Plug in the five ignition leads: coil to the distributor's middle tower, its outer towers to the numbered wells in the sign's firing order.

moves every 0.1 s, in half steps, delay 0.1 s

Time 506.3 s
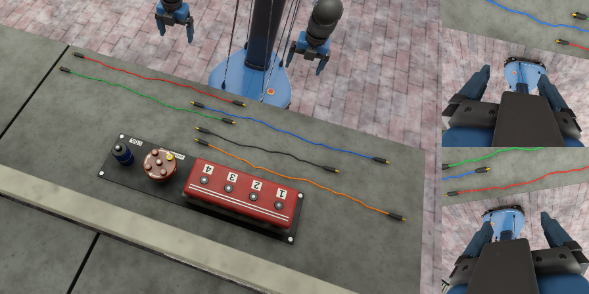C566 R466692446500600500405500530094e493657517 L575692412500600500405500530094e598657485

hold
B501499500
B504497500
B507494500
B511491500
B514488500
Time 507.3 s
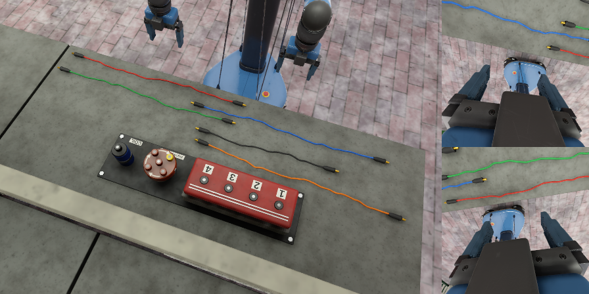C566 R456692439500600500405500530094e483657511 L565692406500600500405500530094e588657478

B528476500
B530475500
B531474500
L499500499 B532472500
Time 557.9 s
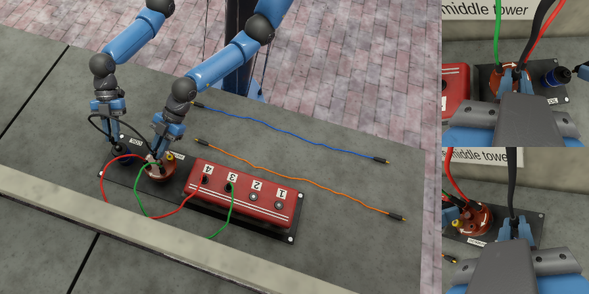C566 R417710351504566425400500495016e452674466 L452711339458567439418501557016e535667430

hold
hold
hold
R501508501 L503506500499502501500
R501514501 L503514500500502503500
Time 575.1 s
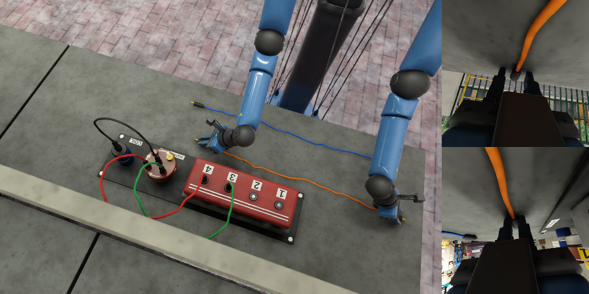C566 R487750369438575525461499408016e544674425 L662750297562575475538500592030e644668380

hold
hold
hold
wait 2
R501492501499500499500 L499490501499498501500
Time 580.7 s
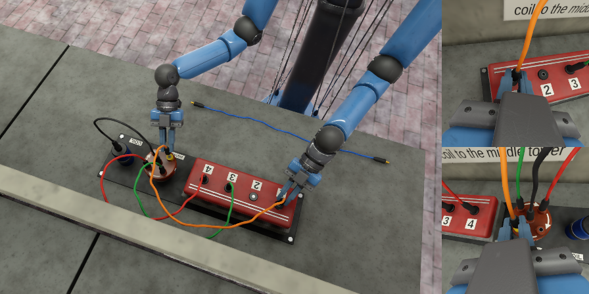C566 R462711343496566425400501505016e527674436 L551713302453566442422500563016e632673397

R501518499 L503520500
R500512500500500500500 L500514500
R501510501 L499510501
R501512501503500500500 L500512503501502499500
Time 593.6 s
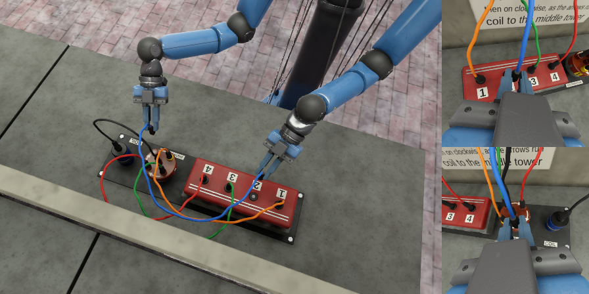C566 R451697354496566425400500506016e520672437 L534696317451566443423499564016e624670398

R493560477 L492562470
R495542488501500501500 L500546482
R500524494503500500500 L502528490
R501510499 L503514497501500499500
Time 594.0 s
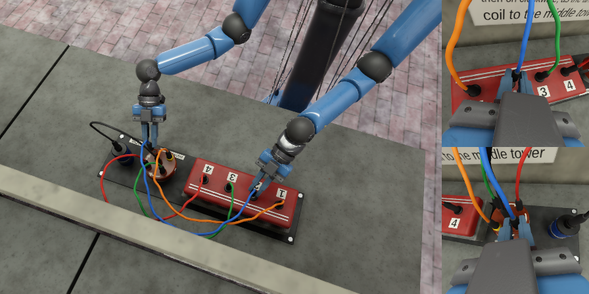C566 R448711347497565424400501505016e517670434 L530710309451566443423498564016e620667393

hold
R500500500
hold
R500500500 L500502500
R500508500497498500500 L501508501499502501500
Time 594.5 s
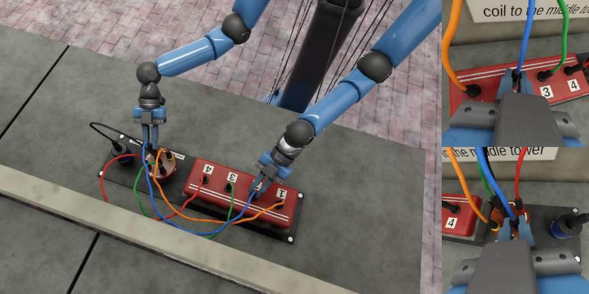C566 R448713346497566425400501505016e517669433 L530713308451566443423498564016e619667393

R499516501 L501516501
R499516501 L503518500
R501514501 L500512500
R501518501 L500514500501500499500
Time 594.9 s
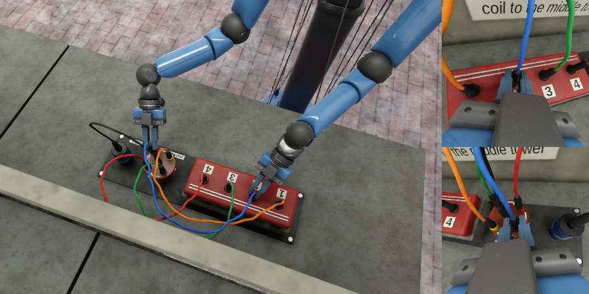C566 R447715346497565424400501504016e516669433 L530716308450565443424498565016e620667393

R501524501506500497500 L500520500
R501534501 L501532501506500495500
R501546504510498496500 L503544503507500493500
R501558504513498496500 L503556503510500491500
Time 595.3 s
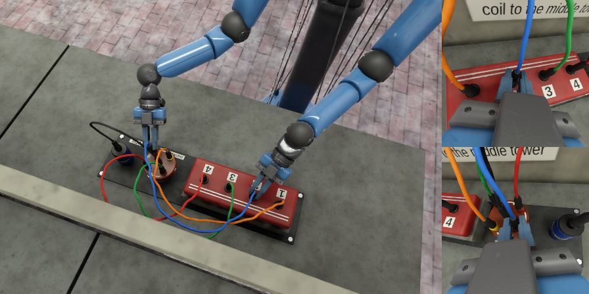C566 R447715346497564423400500504016e515668433 L530716308449564443424498565016e619666392

R503570506517500495500 L504568504515500489500
R503582506522500494500 L505580506518502487500
R503594506523498493500 L505592506518502484500
R503602503525498491500 L504596504519500483500
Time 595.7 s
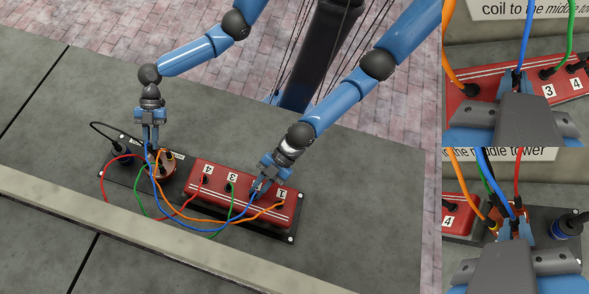C566 R447715347496564423400499504017e514667432 L531716308448564443424497565017e618665391

R501598499525498491500 L503600503522500483500
R483518481501500499500 L482518483501500499500
R483524481503500497500 L480512478499500499500
hold
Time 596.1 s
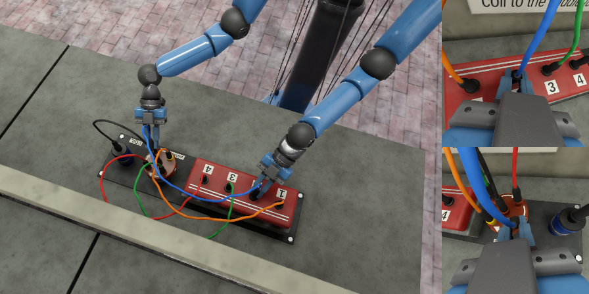C566 R447718349497565424400500503017e514668433 L532719309449564443424497565017e619666392

hold
hold
hold
hold
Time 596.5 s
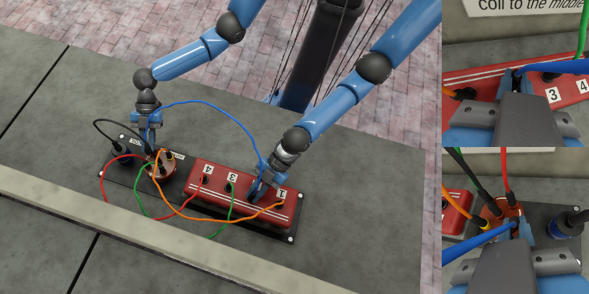C566 R444720346498567425400501503017e512667432 L529720306450565444424498565016e617665391

hold
hold
hold
hold
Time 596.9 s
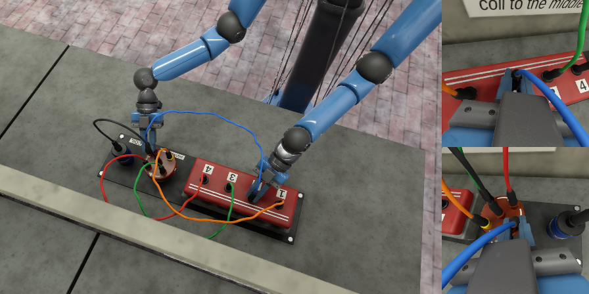C566 R445720347498567426400501503017e513667432 L529720306450566444424498565016e617665391

hold
hold
hold
hold
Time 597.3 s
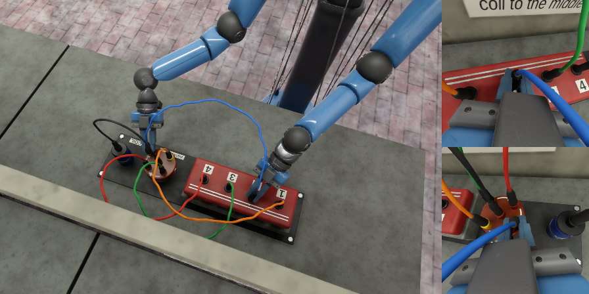C566 R445720347498567425400501503017e513667432 L529720307450565444424498565016e618665391

hold
hold
hold
hold
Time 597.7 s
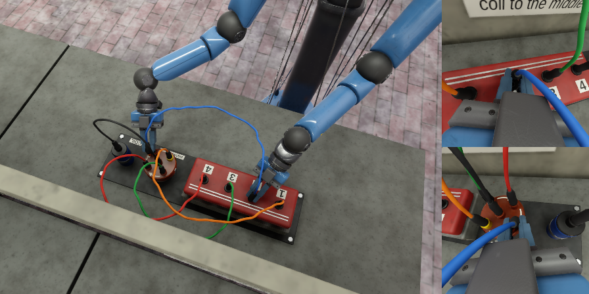C566 R445720347498567425400500503017e513667432 L529720307450565444424498565016e618665391

hold
L499502499501500499510
hold
hold
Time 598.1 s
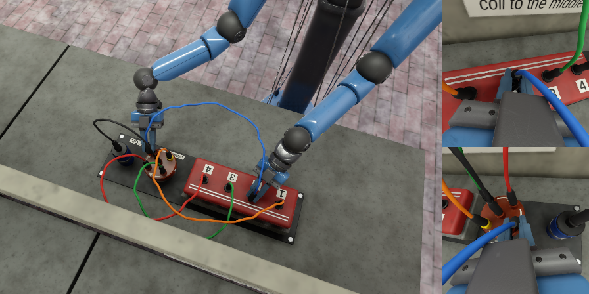C566 R445720347498567425400500503017e513667432 L529720307450566444424498565016e617665391

hold
hold
hold
L503500503
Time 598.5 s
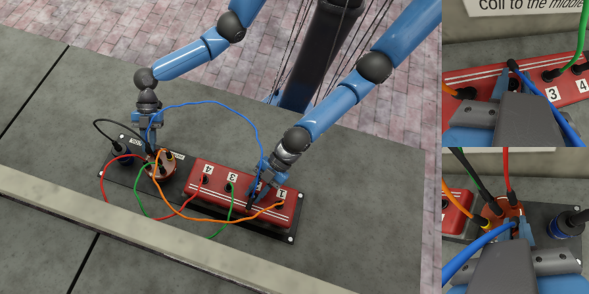C566 R445720347498567425400501503017e513667432 L529720306450566444424498565026e617664390

L508500509501498499500
L514500512500496497500
L515498514499496496500
L514498512502498496500
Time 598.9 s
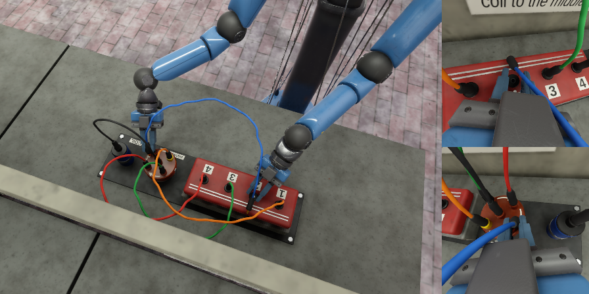C566 R445720347498567425400500503017e513667432 L531719308451566443423498564026e619666392

hold
hold
L499502499500500500473
hold
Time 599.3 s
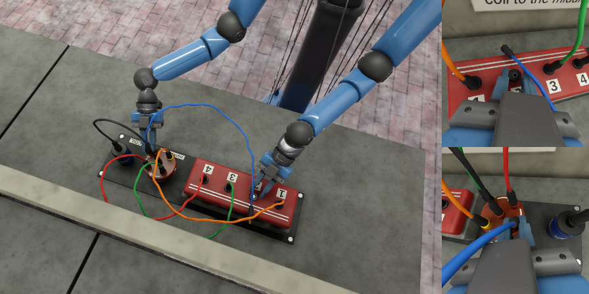C566 R445720347498567425400500503017e513667432 L533719310453568443423499563026e620668394

hold
hold
hold
hold
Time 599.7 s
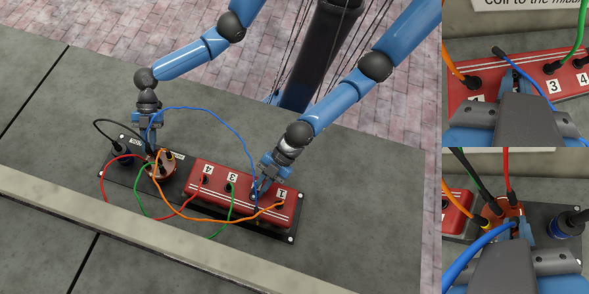C566 R445720347498567425400500503017e513667432 L533719310453568443423499563006e621668394

hold
hold
hold
hold
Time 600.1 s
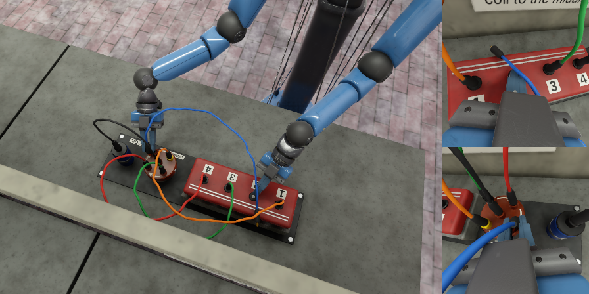C566 R445720347498567425400500503017e513667432 L533719310453568443423499563000e621668394

L496502498
hold
hold
hold
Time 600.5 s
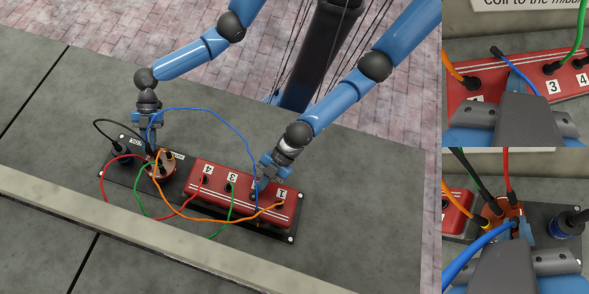C566 R445720347498567425400501503017e513667432 L532719310453568443423499563000e620667394

hold
hold
L499494499499500501500
L497486497497500503500
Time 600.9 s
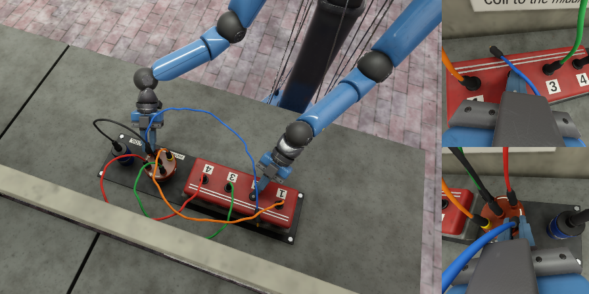C566 R445720347498567425400500503017e513667432 L532719310453568443423499563000e620667394

L497484497
L497486497
L499486499
L500486500501500499500
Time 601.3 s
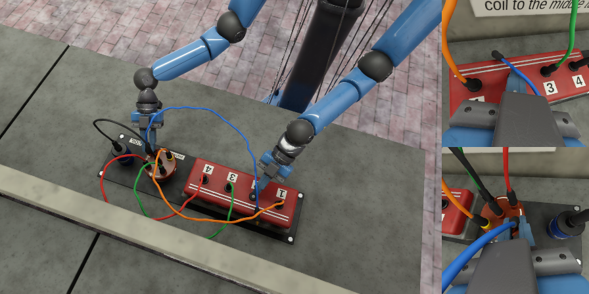C566 R445720347498567425400500503017e513667432 L532716310452566442423499563000e621668394

L500488500503500497500
L500490500
L499494499
hold
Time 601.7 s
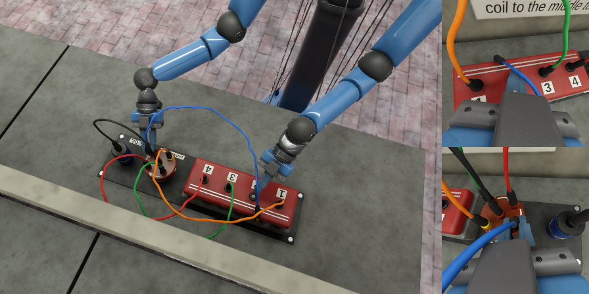C566 R445720347498567425400500503017e513667432 L532713310453567443423499563000e621668394

hold
hold
R504506499 L507498505
R504500499 L516494512
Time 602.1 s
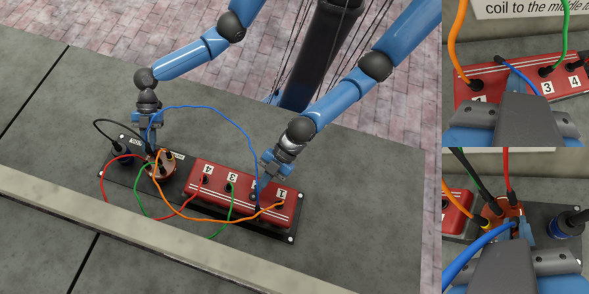C566 R445720347498567425400501503017e513667432 L532713310453567443423499563000e621668394

R504488499 L526488523
R501474499 L537482532501500499500
R501466501 L545474541504500496500
R503468503 L547466544506500495500
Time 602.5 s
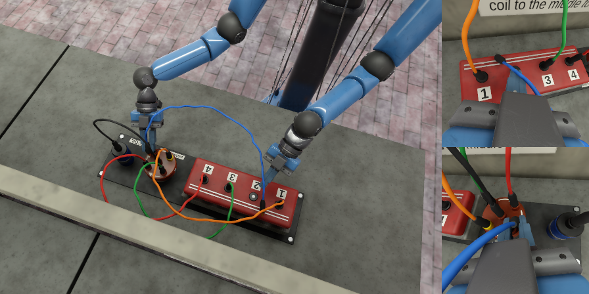C566 R445718346498567426400501503017e513667432 L538710314453568444423499563000e627672399

R512476505497500500500 L543462545507500493500
R520484504496500498500 L539464540509500492500
R518492502496500498500 L528474528507500493500
R514496501 L518484517
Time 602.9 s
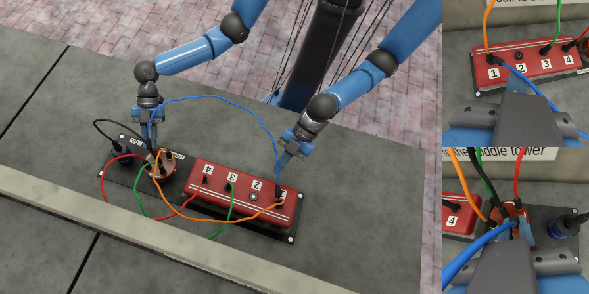C566 R447712347498566425400501503017e516669434 L548703324457573448423500563000e633675405

R507498499499500499500 L509494508
L503498503501498499500
hold
L499500499500500500500
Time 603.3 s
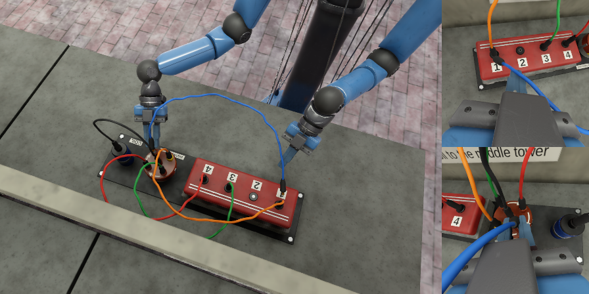C566 R449711347499565424400502503017e517670434 L550700326458575449422500563000e634676406

hold
hold
hold
R501500501 L501498501
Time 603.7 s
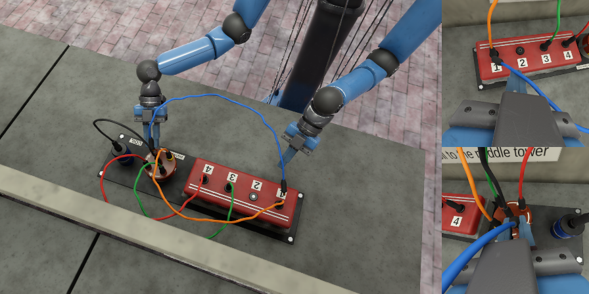C566 R449712347499565424400502503017e517670434 L550701326458575449422500563000e634676406

R500500503
L501498501
hold
hold
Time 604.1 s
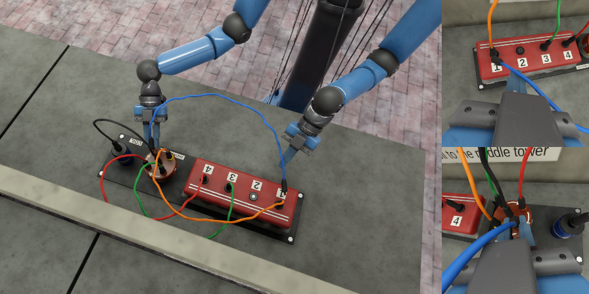C566 R449712347499565424400502503017e517670434 L550700326458575449422500563000e634676406

hold
R501500501508500500500
R500502503518502500500
R500504503523502501500
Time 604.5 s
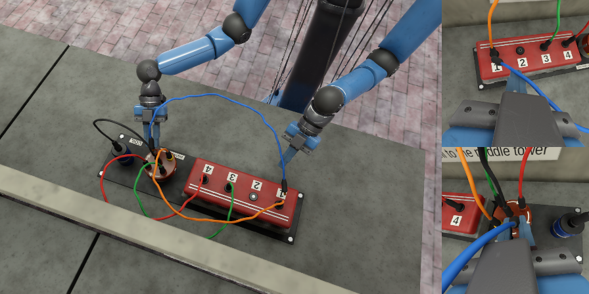C566 R449712347499567426400502503017e517670434 L550700326458575449422500563000e634676406

R500504503523500501500
R501504504521500500500
R501504504521502500500
R500504506521502500500
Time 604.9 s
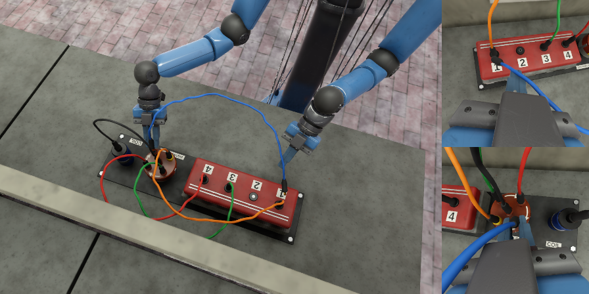C566 R449713348498578438400501504017e516668431 L550700326458575449422500563000e634676406

R500504506521500500500
R501504504523500501500
R500502503520502501500
R501500501511502501500
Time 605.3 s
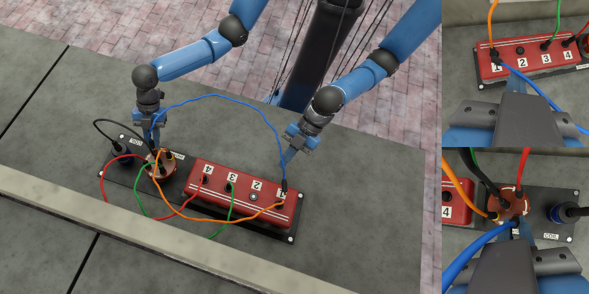C566 R449714349497588452400500505017e514665426 L550700326458575449422500563000e634676406

hold
hold
hold
R499506501500498500500
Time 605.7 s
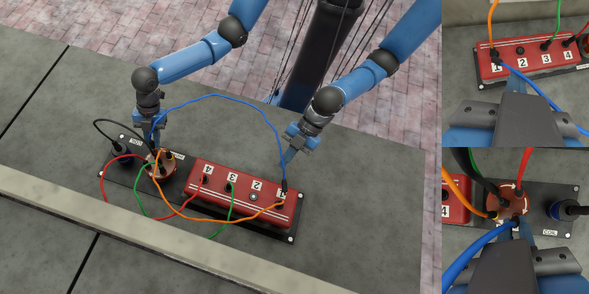C566 R449714349497590456400499506017e513665425 L550700326458575449422500563000e634676406

R496512501
R497512500
R501512501
R501512501
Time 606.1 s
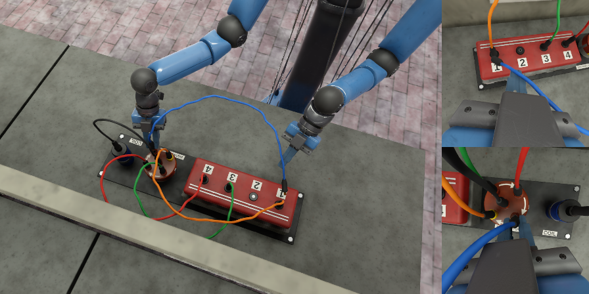C566 R449716349497590456400499505017e513664425 L550700326458575449422500563000e634676406

R501510501501500499500
R501512501
R501518501
R501526501503500500500
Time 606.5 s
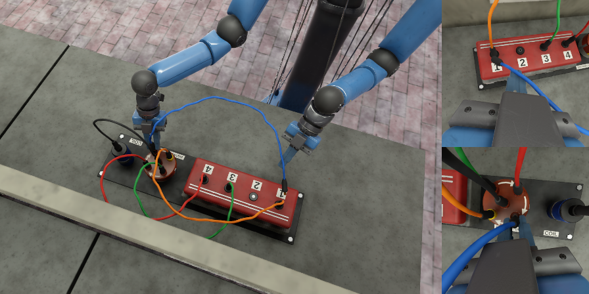C566 R449718349498590456400500505017e513664425 L550700327458575449422500563000e634676406

R500532503
R501534501506500497500
R501532501507500496500
R501522501506500497500
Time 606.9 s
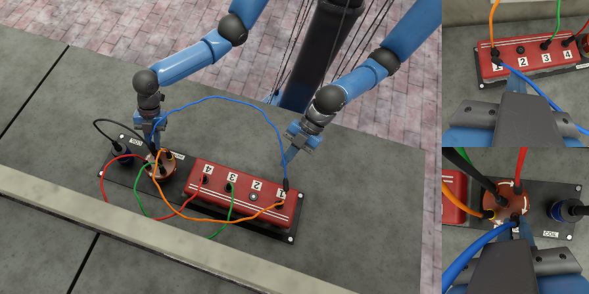C566 R449718349497590456400499505017e512664424 L551700327458575449422500563000e634676406

R500512500500500500500
R501510499499500499500
hold
hold
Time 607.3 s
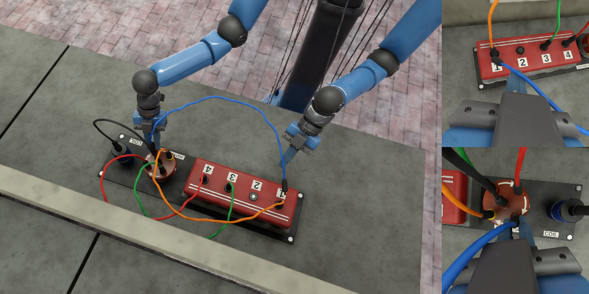C566 R449718349497589455400500505017e513665425 L550700327458575449422500563000e634676406

hold
hold
R500498500
R501490499
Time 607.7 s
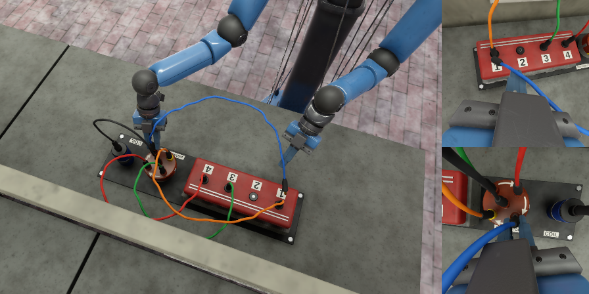C566 R449718349497589455400500505017e513664425 L550700327458575449422500563000e634676406

R500488494
R499494493
R500498494
hold
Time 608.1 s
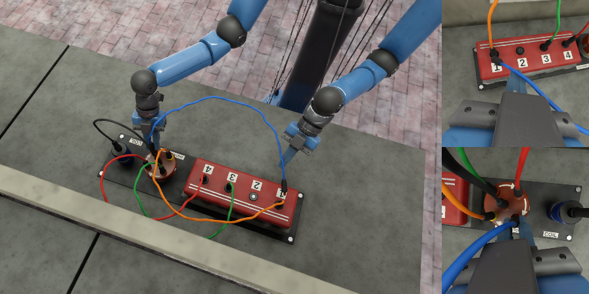C566 R448717348498590456400500505017e513664424 L550700326458575449422500563000e634676406

hold
hold
hold
hold
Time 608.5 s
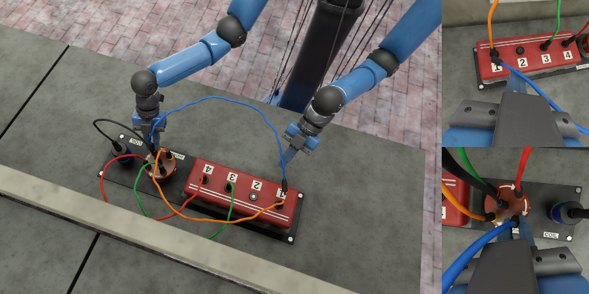C566 R449717348498590456400500505017e512664424 L550700326458575449422500563000e634676406

R501502501503500500500
R501508501
R500510500503500500500
R500512500
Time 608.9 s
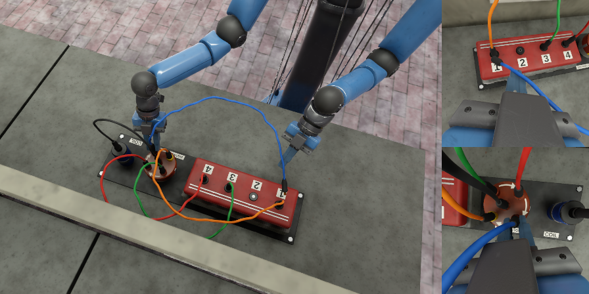C566 R449718348498590457400500505017e512664424 L550700326458575449422500563000e634676406

R500518503503500500500
R500526506
R501536507504500499500 L500500500
R501542507509500498500
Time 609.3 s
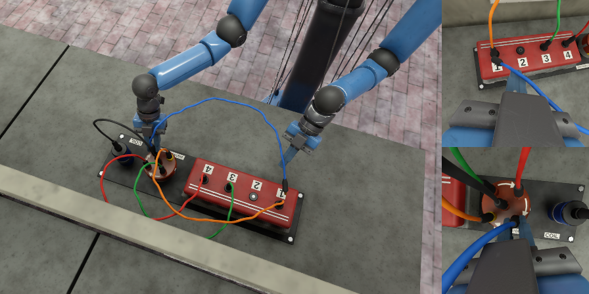C566 R449720348497590457400499505017e512663423 L550700327458575449422500563000e634676406

R501552510
R501560510510500496500
R501558510512500495500
R501554510514500495500
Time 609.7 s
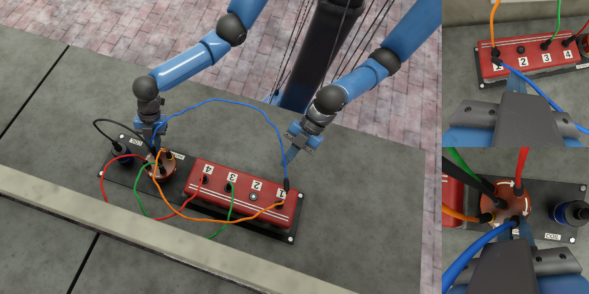C566 R449722348498590457400500505017e511662423 L551700327458575449422500563000e634676406

R501554510516502497500
R501552510
R501538507511502498500
R501522507504502499500
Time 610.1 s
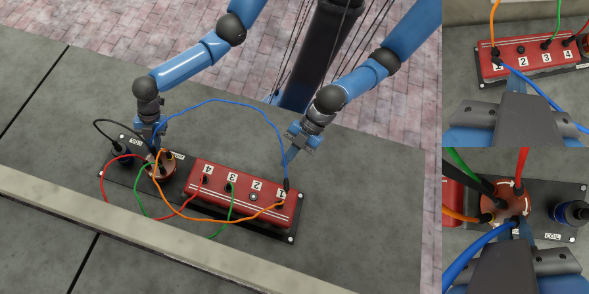C566 R449722348498591458400500505017e510662422 L551700327458575449422500563000e634676406

R501506504500502500500
R500494503499502501500
R500490503
R499490501499500501500
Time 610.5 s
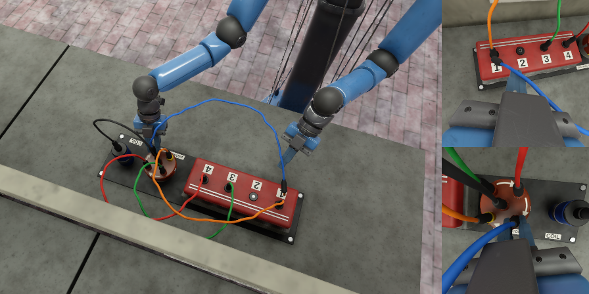C566 R449722348497590457400500506017e513664424 L550701326458575449422500563000e634676406

hold
hold
hold
R500490503
hold
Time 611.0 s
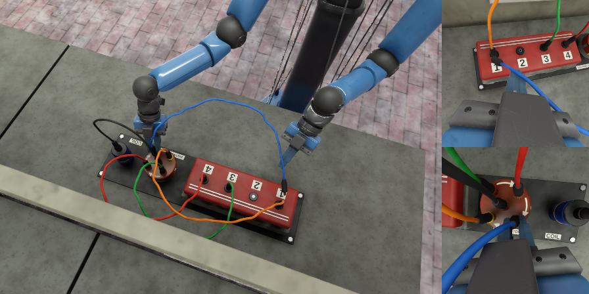C566 R449722348497590457400500505017e513664424 L550700326458575449422500563000e634676406

R500490503499500501513 L504498504
R500494503 L509500510499500501500
R500496503 L515500519497498503500
R502494511500500500500 L522502534496498504500
R503492521 L530506546494496505500
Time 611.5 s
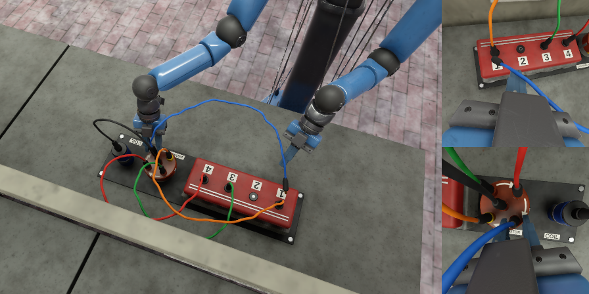C566 R448721348497590456400499506030e512664424 L551700328458574448422500563000e636677408

R501482537 L534508550494496505500
R501472555 L535512552493496504500
R497464572 L537520550494494503500
R494462586 L537526547496494504500
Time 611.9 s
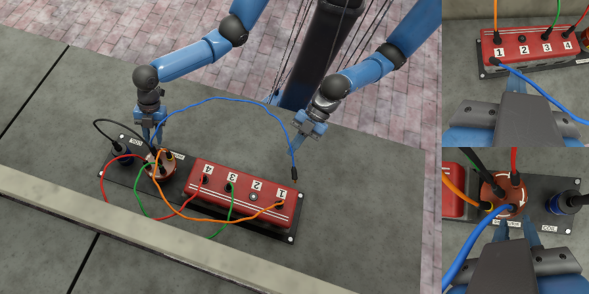C566 R449717356497590457400499506030e515667429 L559702339457570443420500560000e647680418

R489460593 L537534545497494503500
R488462594 L536542540500494500500
R486464593 L532550533501494499500
R487464590 L531556529501494499500
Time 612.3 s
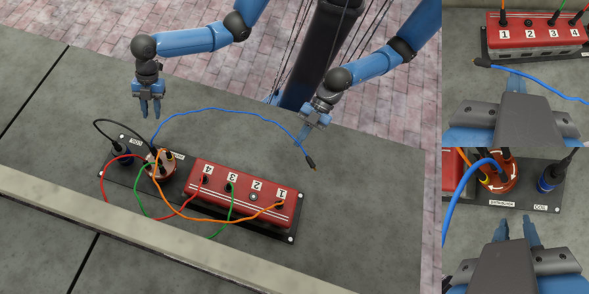C566 R447708376497590456400499506030e518671438 L567710349459568440417500556000e659680426

R487468579 L531558529504494499500
R489474563 L531558526504494499500
R493482544 L531558526503496497500
R497490527 L528558526504496496500
